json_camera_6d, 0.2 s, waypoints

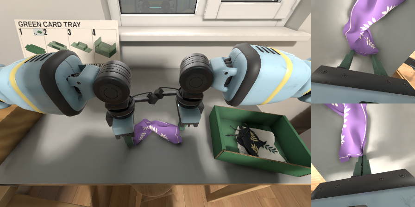R 92 79 415, 1 71 71, -1 -71 71, 2. L -86 104 394, 0 71 70, 17 69 -70, 52. Base. Head 0 46. Camera 1148, 0 -70 -72
{"right": {"position": [0.092, 0.079, 0.415], "rotation": [-1.000, 0.014, 0.003, -0.008, -0.705, 0.709], "gripper": 0.002}, "left": {"position": [-0.086, 0.104, 0.394], "rotation": [0.986, -0.121, 0.117, 0.168, 0.691, -0.703], "gripper": 0.052}, "base": [0.000, 0.000, 0.000], "head": [-0.001, 0.799]}

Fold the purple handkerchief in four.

{"right": {"position": [0.097, 0.077, 0.417], "rotation": [-1.000, 0.013, 0.002, -0.008, -0.705, 0.709], "gripper": 0.002}, "left": {"position": [-0.086, 0.106, 0.396], "rotation": [0.986, -0.119, 0.118, 0.167, 0.686, -0.708], "gripper": 0.053}, "base": [0.000, 0.000, 0.000], "head": [-0.001, 0.798]}
